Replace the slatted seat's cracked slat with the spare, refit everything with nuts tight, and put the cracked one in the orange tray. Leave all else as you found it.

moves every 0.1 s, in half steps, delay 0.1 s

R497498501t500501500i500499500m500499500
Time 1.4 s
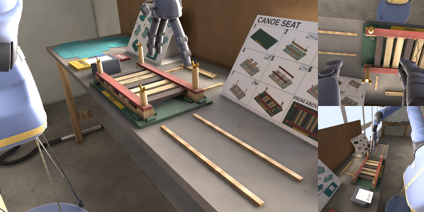C525 R503556462501600500449500586152t500408677i515590678m485590678e467430364

Rt500509500i500491500m500491500
Rt500512500i500488500m500488500e514518489
Rt500511499i500489499m500489499
Rt500508499i500490499m500490499
Rt500506500i500489500m500489500
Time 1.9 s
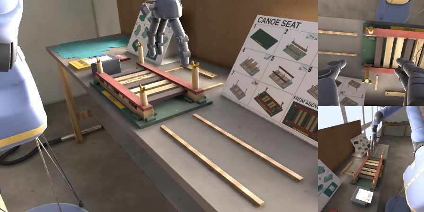C525 R503556462500600500449500586133t500421677i515577678m485577678e468431363

Rt500506500i500488500m500488500
Rt500506500i500488500m500488500
Rt500507500i500488500m500488500
R497496501t500508500i500488500m500488500
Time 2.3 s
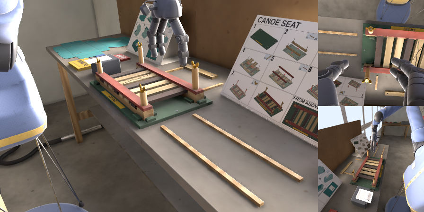C525 R503556462500600500449500586113t500428677i515564678m485564678e468431363

R495494502t500509500i500488500m500488500
Rt500509500i500488500m500488500
R496496500t500509500i500488500m500488500
Rt500510500i500488500m500488500
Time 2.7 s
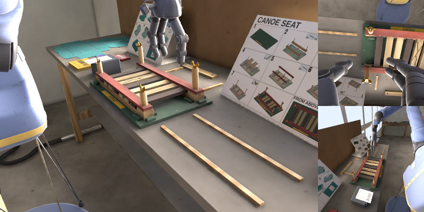C525 R502555462500600500449500586088t500438677i515549678m485549678e468431363

Rt500510500i500488500m500488500
Rt500511500i500488500m500488500
R497492501t500512500i500494500m500494500
R497480501t500512500i500495500m500495500e507492494
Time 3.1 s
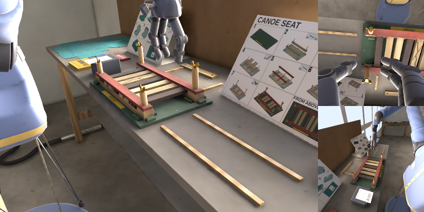C525 R503555462500600500449500586058t500453677i515533678m485533678e468431363

R497464501t500512500i500496500m500496500e507474494
R497450501i500499500m500499500e503460497
R496446500t500505499i500494499m500494499e499458497
R497446501t500503500i500499500m500499500e498458495
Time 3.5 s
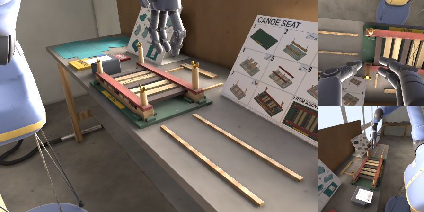C525 R503549462500600500449500586042t500465677i515530678m485530678e468426362

R497452501t500505499i500497499m500497499e503462497
R497456501t500512497i500493498m500493498e503462497
R497462501t500501500i500499500m500499500e507464499
R497474501t500498501i500503501m500503501e510472498
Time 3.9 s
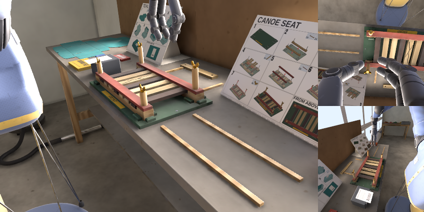C525 R502539462500600500449500586031t500472675i515526677m485526677e467416362

hold
hold
hold
hold
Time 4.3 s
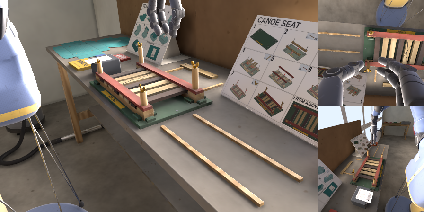C525 R503537462500600500449500586035t500470676i515528678m485528678e469412363

hold
B497498500
B488492499
B475484498
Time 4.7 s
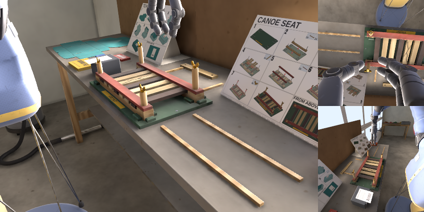C525 R502537460500600500449500586036t500470676i515528678m485528678e467412360

B463476497
B455471496
B451468495
B451468496
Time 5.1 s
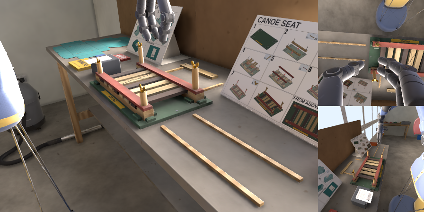C525 R492536438501600501450500586036t500470676i515528678m485528678e456413339

B456471496
B465477497
B476485497
B489493498
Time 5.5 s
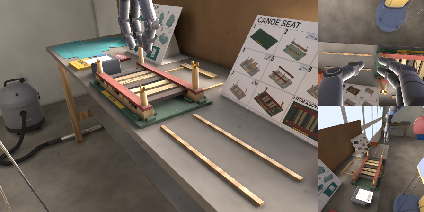C525 R484536421501600501450500587036t500470676i515528678m485528678e448412324

hold
hold
hold
hold
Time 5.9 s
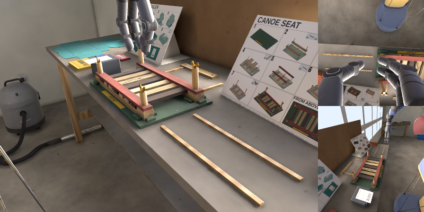C525 R484537421500600500450500587036t500470676i515528678m485528678e448412323

hold
hold
hold
hold
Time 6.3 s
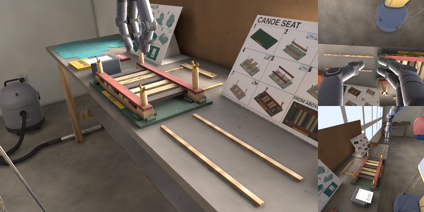C525 R484536421500600500451500587036t500470676i515528678m485528678e448412322

hold
R496496498
R497496497
R499496497
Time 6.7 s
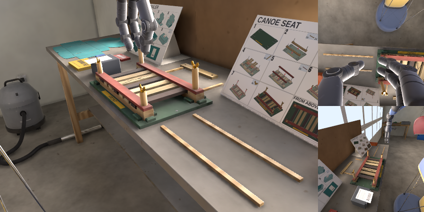C525 R484536420500600500450500587036t500470676i515528678m485528678e447412322

R500496496
R501494494503502499500
R501494492
R500494489
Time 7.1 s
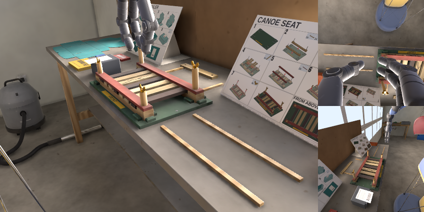C525 R485536419501600502451499587036t500470676i515528678m485528678e447414319

R501494487501502498500e491504485
R503492488503502499500e489504480
R504492486503502499500
R504492485503502499500
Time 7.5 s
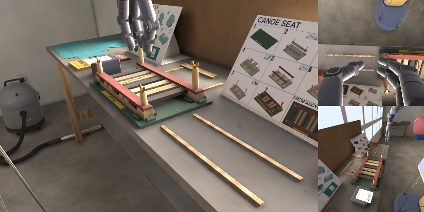C525 R486535416501600503452498588036t500470676i515528678m485528678e444414316

R503492482503502499500
R504492480503502499500e487512470
R505492478504504500500e485512470
R505492478504504500500e486514468
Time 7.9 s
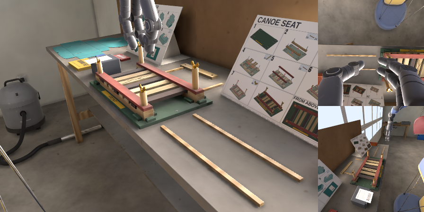C525 R487534412502600505453496588036t500470676i515528678m485528678e443415312

R505492478504502500500e486518466
R503492477504502500500e486518466
R504492476505502498500e484520462
R505492474505504498500e484522462
